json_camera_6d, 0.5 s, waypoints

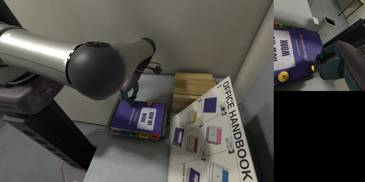R -22 37 674, 13 68 72, -81 49 -33, 0, tips 25 52 118, 23 58 125, 6 48 120, -10 42 57, -22 42 52. Base. Camera 586, -13 -68 -72
{"arm": {"position": [-0.022, 0.037, 0.674], "rotation": [0.579, 0.539, -0.611, -0.805, 0.495, -0.327], "gripper": 0.000, "thumb": [0.025, 0.052, 0.118], "index": [0.023, 0.058, 0.125], "middle": [0.006, 0.048, 0.120], "ring": [-0.010, 0.042, 0.057], "little": [-0.022, 0.042, 0.052]}, "base": [0.000, 0.000, 0.000]}

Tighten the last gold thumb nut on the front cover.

{"arm": {"position": [-0.023, 0.037, 0.673], "rotation": [0.581, 0.539, -0.610, -0.804, 0.496, -0.327], "gripper": 0.026, "thumb": [0.015, 0.027, 0.124], "index": [0.023, 0.067, 0.125], "middle": [0.007, 0.067, 0.125], "ring": [-0.010, 0.040, 0.065], "little": [-0.021, 0.040, 0.059]}, "base": [0.000, 0.000, -0.001]}
